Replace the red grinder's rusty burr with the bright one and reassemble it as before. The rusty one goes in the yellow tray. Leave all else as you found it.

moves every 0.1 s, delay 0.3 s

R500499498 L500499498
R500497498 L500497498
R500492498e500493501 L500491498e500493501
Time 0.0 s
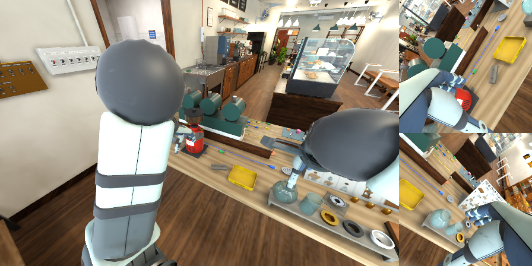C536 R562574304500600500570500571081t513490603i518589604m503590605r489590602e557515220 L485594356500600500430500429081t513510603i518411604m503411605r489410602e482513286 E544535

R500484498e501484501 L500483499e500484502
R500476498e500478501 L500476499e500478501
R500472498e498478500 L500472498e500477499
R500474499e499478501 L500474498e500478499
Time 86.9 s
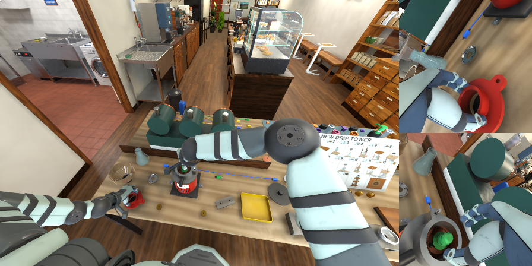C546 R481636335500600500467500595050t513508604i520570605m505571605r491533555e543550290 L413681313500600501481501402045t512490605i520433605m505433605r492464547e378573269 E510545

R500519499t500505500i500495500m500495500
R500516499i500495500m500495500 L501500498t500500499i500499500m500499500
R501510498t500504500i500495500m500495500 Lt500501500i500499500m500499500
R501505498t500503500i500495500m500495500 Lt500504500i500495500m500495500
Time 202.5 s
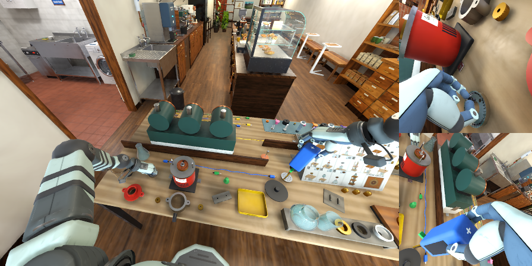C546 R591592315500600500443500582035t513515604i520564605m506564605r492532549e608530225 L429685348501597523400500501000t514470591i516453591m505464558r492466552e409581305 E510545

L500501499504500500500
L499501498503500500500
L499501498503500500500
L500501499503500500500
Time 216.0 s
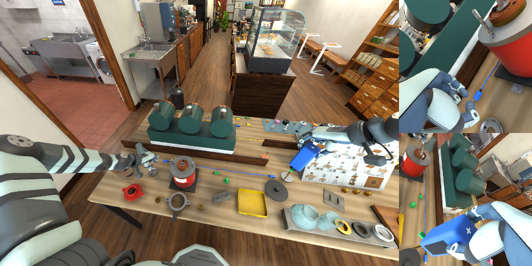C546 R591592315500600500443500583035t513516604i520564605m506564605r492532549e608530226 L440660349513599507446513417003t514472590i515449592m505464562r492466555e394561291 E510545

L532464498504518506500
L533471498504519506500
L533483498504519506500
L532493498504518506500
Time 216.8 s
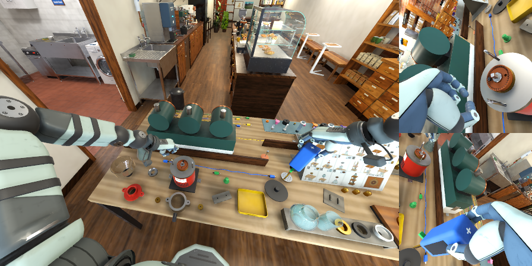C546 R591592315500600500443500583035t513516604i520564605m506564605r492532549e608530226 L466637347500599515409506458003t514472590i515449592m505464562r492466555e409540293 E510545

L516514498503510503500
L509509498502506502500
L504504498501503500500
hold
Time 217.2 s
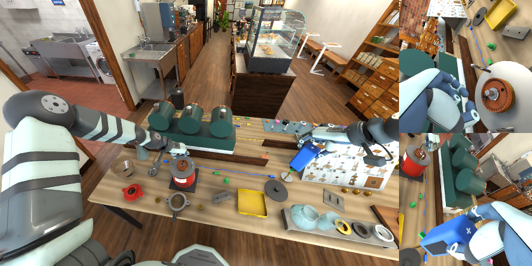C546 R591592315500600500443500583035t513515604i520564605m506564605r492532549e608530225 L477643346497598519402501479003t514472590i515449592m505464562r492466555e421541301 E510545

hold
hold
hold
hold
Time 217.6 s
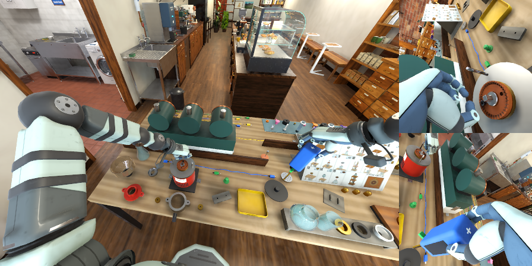C546 R591592315500600501443500582035t513515604i520564605m506564605r492532549e608530225 L479645346497598521401500483003t514472590i515449592m505464562r492466555e424543303 E510545

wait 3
L498500499
L497500499
hold
L499499499
hold
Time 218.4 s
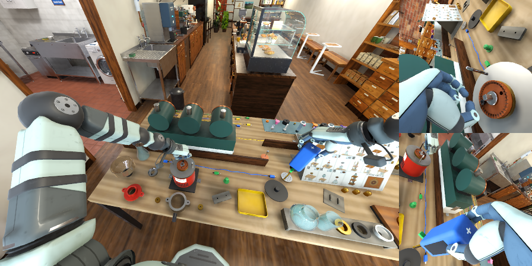C546 R591592315500600500443500582035t513516604i520564605m506564605r492532549e608530225 L479645346497598521401500483003t514472590i515449592m505464562r492466555e424543303 E510545

hold
L499504499
L500508499
L500511499
L500510499
L499509499
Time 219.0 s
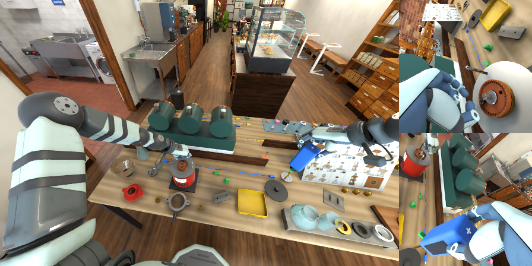C546 R591592315500600501443500582035t513515604i520564605m506564605r492532549e608530225 L479645347497598521401500483003t514472590i515449592m505464562r492466555e424544303 E510545

L499506499
L499504499
L499504498
hold
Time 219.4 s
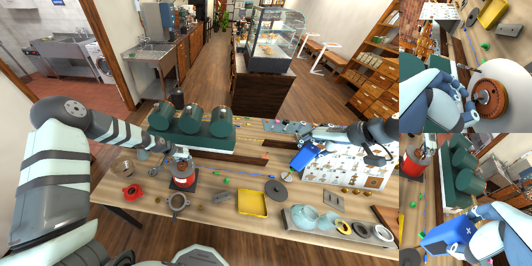C546 R591592315500600500443500583035t513516604i520564605m506564605r492532549e608530225 L479650347497598521401500483003t514472590i515449592m505464562r492466555e425547305 E510545

hold
hold
hold
hold
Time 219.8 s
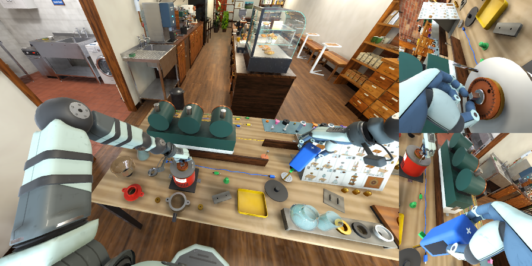C546 R591592315500600500443500582035t513516604i520564605m506564605r492532549e608530225 L479652346497598521401500483003t514472590i515449592m505464562r492466555e425548306 E510545

Lt500497500i500503500
L499499500t500495500i500505500
hold
Lt500501500i501505500
Lt500500499i500501499
L500500499t500498498i500502498m500500499r500500499
Lt501497498i500501499m500500498r500500498
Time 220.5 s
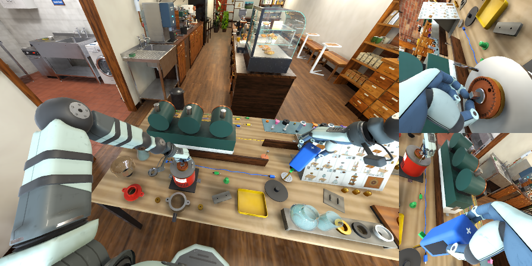C546 R591592315500600501443500582035t513516604i520564605m506564605r492532549e608530225 L479652347497598521401500483000t514470591i515453592m505464562r492466555e425548306 E510545

hold
Lm500500498r500500498
Lm500500498
hold
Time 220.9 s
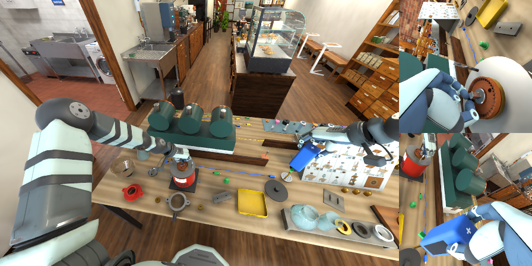C546 R591592315500600500443500583035t513515604i520564605m506564605r492532549e608530225 L479652347497598521401500483000t514471591i516454591m505464561r492466554e425548306 E510545

Lr500500499
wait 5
L500497499
L500496499
Lm500500499
L499498498t500498500
hold
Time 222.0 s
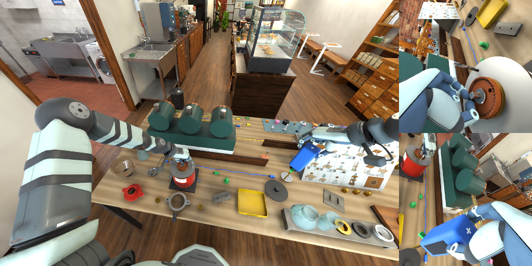C546 R591592315500600500443500582035t513516604i520564605m506564605r492532549e608530225 L479651347497598521401500483000t515470590i516454591m505464559r492466552e425548306 E510545

Lt499499501i500502500m500500504r500500504
Lt499497501i500503500
Lt500496500
Lt500503500i499495500
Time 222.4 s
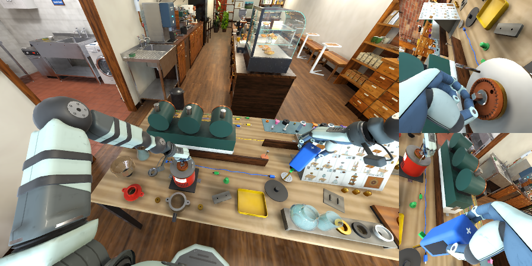C546 R591592315500600501443500582035t513515604i520564605m506564605r492532549e608530225 L479651347497598521401500483000t515467590i516455591m505464558r492466552e425547305 E510545

Lt500506500i499493500
hold
hold
hold
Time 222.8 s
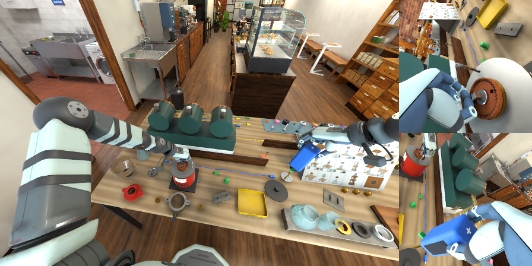C546 R591592315500600500443500582035t513515604i520564605m506564605r492532549e608530225 L479651347497598521401500483000t514467590i516454592m506464562r492466556e425547305 E510545

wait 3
L499498499
L499493499
L499489499500501500500
L499488498500504500500
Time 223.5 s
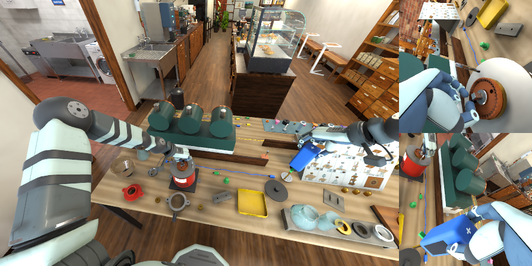C546 R591592315500600500443500582035t513515604i520564605m506564605r492532549e608530225 L479651347497598521401500483003t514472591i515449592m505464562r492466556e425547305 E510545

L499489498500509500500
L499492499500514500500
L499495500500516500500
L499498500500515500500
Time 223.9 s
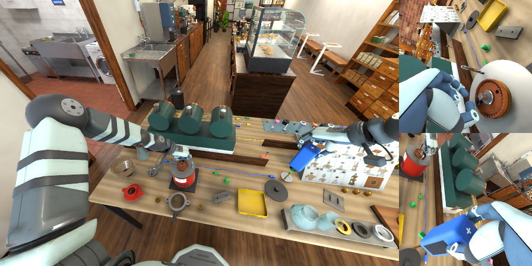C546 R591592315500600500443500582035t513515604i520564605m506564605r492532549e608530225 L479647346498598521401500487003t514472591i515449592m505464562r492466556e424545304 E510545

L498498499500512500500
L498498499500508500500
L499499498500505500500
hold
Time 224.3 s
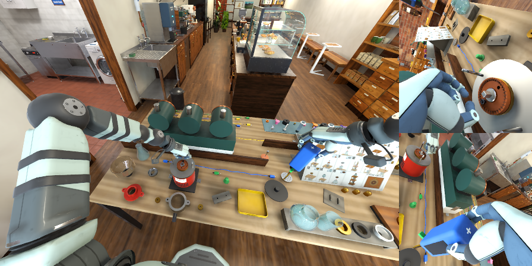C546 R591592315500600500443500583035t513515604i520564605m506564605r492532549e608530225 L479645347502598521400500508003t514472591i515449592m505464562r492466556e425545304 E510545

L499499499
hold
hold
hold
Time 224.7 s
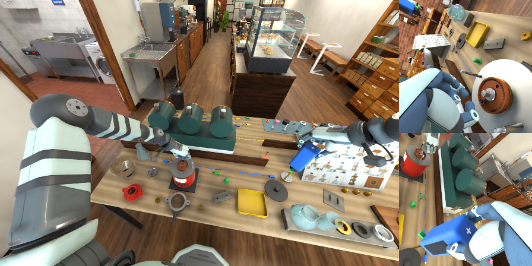C546 R591592315500600501443500582035t513515604i520564605m506564605r492532549e608530225 L479645347503598521401500515003t514472591i515449592m505464562r492466556e426545305 E510545

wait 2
L499504498
L499509498
L499512499
L499511499
L499509499
L499506499
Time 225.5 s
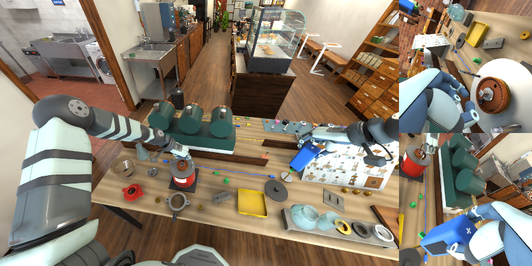C546 R591592315500600501443500582035t513515604i520564605m506564605r492532549e608530225 L479647347503598521401500514003t514472591i515449592m505464562r492466556e426546305 E510545

L499504499
L499503499
L499502499
hold
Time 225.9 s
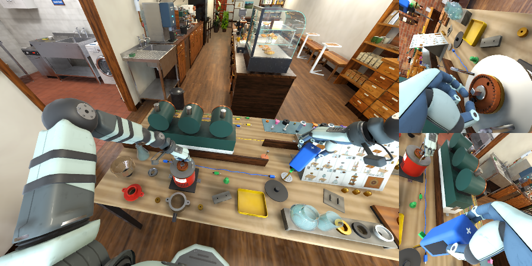C546 R591592315500600500443500583035t513516604i520564605m506564605r492532549e608530225 L479651347503598521401500515003t514472591i515449592m505464562r492466556e427549307 E510545

hold
hold
hold
Lt500495500i500504500
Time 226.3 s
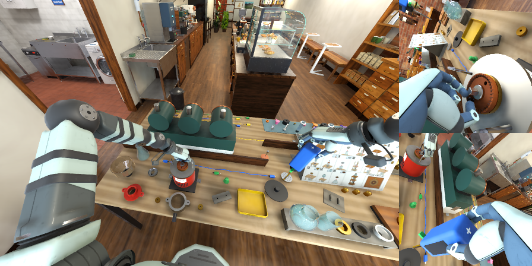C546 R591592315500600500443500582035t513515604i520564605m506564605r492532549e608530225 L479652347503598521401500514003t514472591i515449592m505464562r492466556e427550307 E510545

L500499498t501494500i501505500
Li501505500
Lt501500499i501505499
Lt501496497i501504497r500500499
Lm500500499r500500498
Lt501493497i501504497m500500498
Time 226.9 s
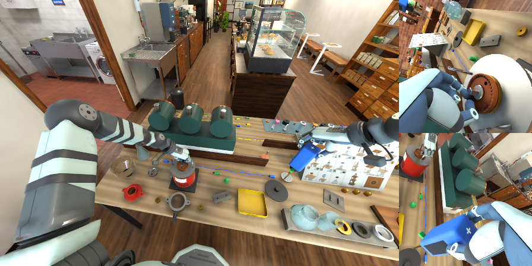C546 R591592315500600501443500582035t513515604i520564605m506564605r492532549e608530225 L479651347503598521401500514000t514469591i516453592m505464562r492466556e427550307 E510545

Lr500500498
Lt501492497i501506497m500500498r500500498
L500500498
Lt501491496i500507496m500500498r500500498
hold
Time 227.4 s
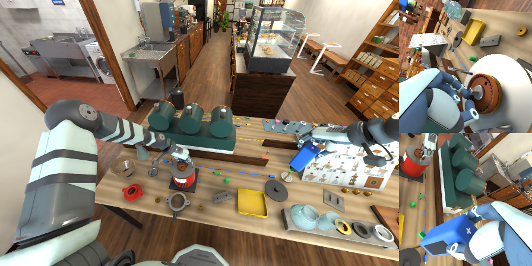C546 R591592315500600500443500582035t513516604i520564605m506564605r492532549e608530225 L479652347503598521401500514000t514470591i516453592m506464560r492466554e427550307 E510545

Lt502490495i501508495m500500498
hold
Lt502489494i502509494m500499498r500499499
hold
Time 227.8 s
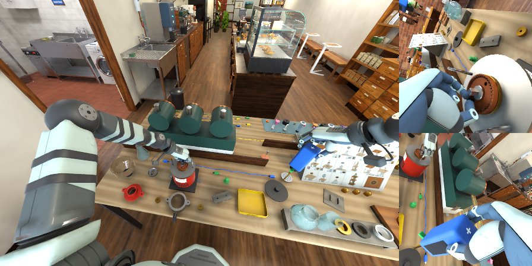C546 R591592315500600501443500582035t513515604i520564605m506564605r492532549e608530225 L479652347503598521401500514000t514470591i515453592m506464558r492466551e427550307 E510545

Lt502487493i502511493r500499498
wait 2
Lt503485491i501512492m500500498
L500500498500496500500
L500500498500489500500t503484490i501513491r499500499
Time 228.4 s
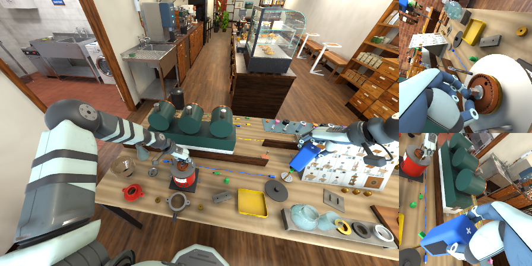C546 R591592315500600500443500582035t513515604i520564605m506564605r492532549e608530225 L479652347503598521401500514000t514470591i517454592m506463556r492465549e427550307 E510545

L500500499500483500500
L500500499500480500500
L500500499501480500500t504483489i503515490m500500499r500499499
L500500499501480500500
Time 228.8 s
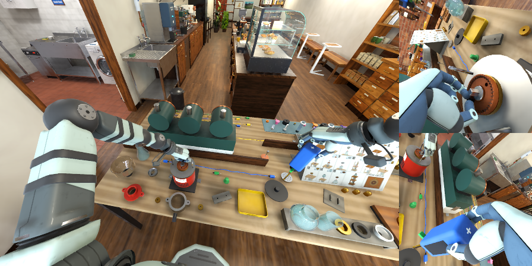C546 R591592315500600500443500582035t513515604i520564605m506564605r492532549e608530225 L479652347502598521400500508000t513470591i516453592m506463554r492465549e427549307 E510545

L499500499500480500500
L499500500500480500500e499500500
L499500499500485500500
hold
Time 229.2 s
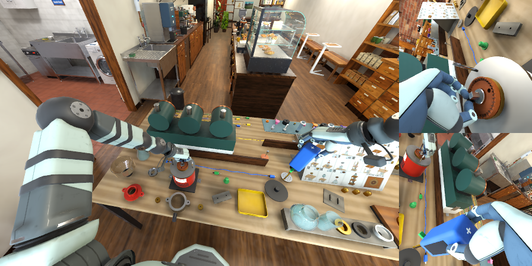C546 R591592315500600501443500582035t513515604i520564605m506564605r492532549e608530226 L479652347496598521402500480000t512470591i516454592m506463553r491464547e426548306 E510545

L499500498500498500500
hold
hold
Lt506482489i503514491
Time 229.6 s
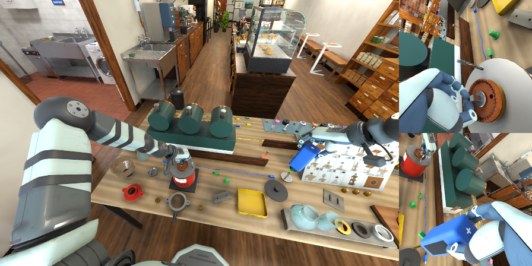C546 R591592315500600500443500582035t513516604i520564605m506564605r492532549e608530225 L479652347492598519408500460000t512470591i516454592m506463553r491464547e425547305 E510545

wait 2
Lt506486491i502511493m500499499
Lt506489493i502509495r500500499
Lt506491495i501507496
L500500497t504492496i499506497
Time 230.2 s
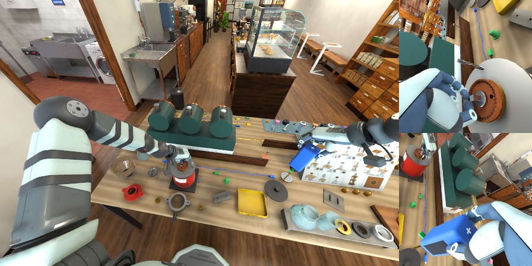C546 R591592315500600500443500582035t513515604i520564605m506564605r492532549e608530225 L479652347491598519408500460000t512469591i516454592m506463553r491464547e425547305 E510545

L500499497t503494496i498505497
L500497498t503495497i500504498m500501501r500500501
Li501503498
Lt502496498m500501502r500501502
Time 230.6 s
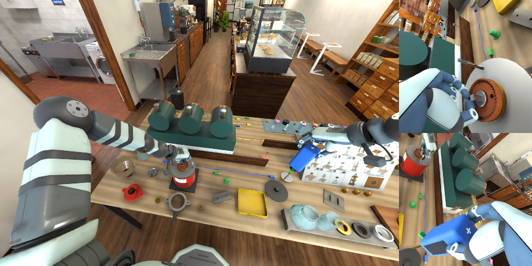C546 R591592315500600500443500582035t513516604i520564605m506564605r492532549e608530225 L479652347492598519408500460000t514470591i516453592m506462552r491464546e425547305 E510545

Lt501496498m500500502r500501502
Lm500500502r500501502
Lm500500502
Li500502498r500501502
Lt500499500i500501500m500500502
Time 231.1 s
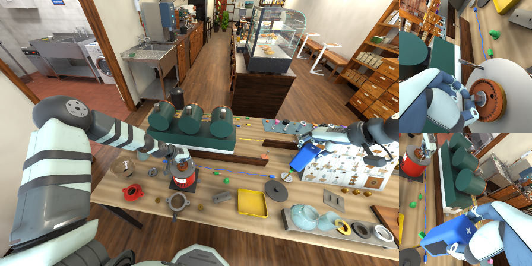C546 R591592315500600500443500582035t513516604i520564605m506564605r492532549e608530225 L479651346491598519408500460000t515470591i516453592m506463554r491464548e425547305 E510545

Lt499500500
hold
Lt499499500
hold
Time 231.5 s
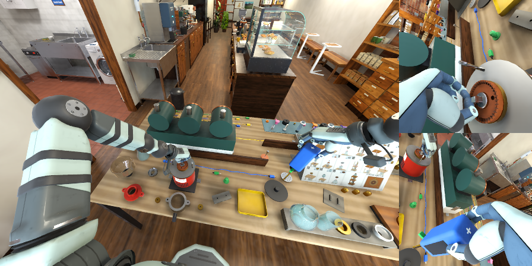C546 R591592315500600501443500583035t513515604i520564605m506564605r492532549e608530226 L479651347492598519408500460000t516467590i516455591m506463557r491466551e425546305 E510545

Lm500501501r500500501
Lt500501500i499498500m500501502r500500502
Lt500504500i499495500m500500504r500500503
Lt500505500i499494500m500500504r500501504
Lm500500502
Lm500500502
hold
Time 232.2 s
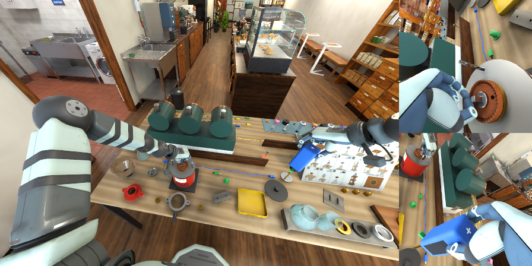C546 R591592315500600500443500582035t513515604i520564605m506564605r492532549e608530225 L479651347491598519408500460000t515468590i516454591m506464559r491466553e425546305 E510545

hold
L499498499
L499494499
L499490499500501500500
L499488499500504500500
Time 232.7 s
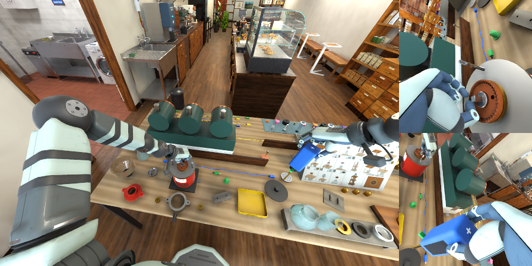C546 R591592315500600500443500582035t513515604i520564605m506564605r492532549e608530225 L479651347491598519408500460003t514471590i515449591m506463563r491467556e425546305 E510545

L499488499500508500500
L499492499500512500500
L499496499500516499500
L499498499500518499500
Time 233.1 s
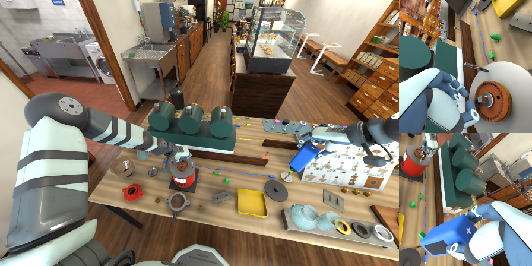C546 R591592315500600500443500582035t513516604i520564605m506564605r492532549e608530225 L479647347492598519407500464003t514471590i515449591m506463563r491467556e425544304 E510545

L499498499500518500500
L499498499500518500500
L499498498500517500500
L499498498500514500500
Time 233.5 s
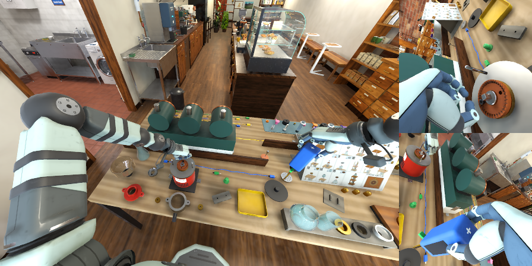C546 R591592315500600500443500582035t513516604i520564605m506564605r492532549e608530225 L479646347497598521401500486003t514471590i515449591m506463563r491467556e424544303 E510545

L499499499500512500500
L499499499500508500500
L499499499500505500500
L499499499
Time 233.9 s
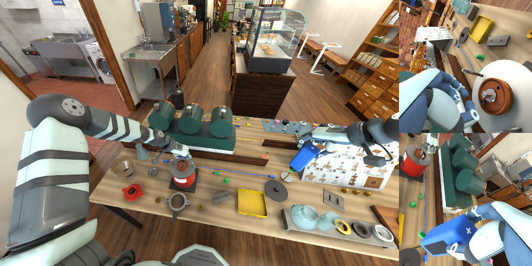C546 R591592315500600500443500583035t513516604i520564605m506564605r492532549e608530225 L479645347501598521400500508003t514471590i515449591m506463563r491467556e425545304 E510545

hold
hold
hold
hold
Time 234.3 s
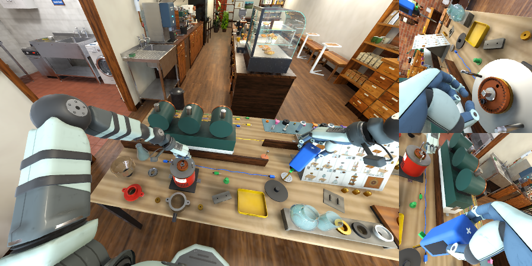C546 R591592315500600500443500582035t513515604i520564605m506564605r492532549e608530225 L479645347503598521401500515003t514471590i515449591m506463563r491467556e426545305 E510545

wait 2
L499504499
L499509499
L499511499
L499511498
L499508499
L499506499
